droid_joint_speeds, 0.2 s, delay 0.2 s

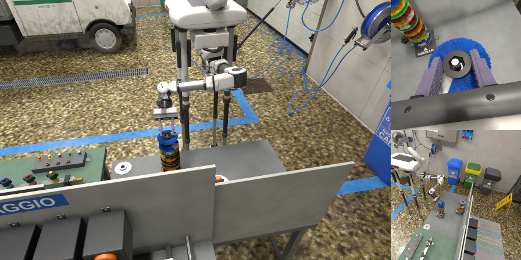R joints -11 103 92 116 -49 -91 80, 714 -345 327, 78 -9 -62, -12 -99 -1, 42. Torso joints 668. Base. Camera 1588 -380 1079, -75 15 -65, 21 98 -2

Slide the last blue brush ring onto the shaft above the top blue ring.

[0.01, -0.06, 0.08, 0.02, 0.09, 0.01, -0.06, 0.70, 0.000, 0.000, 0.000, 0.00]
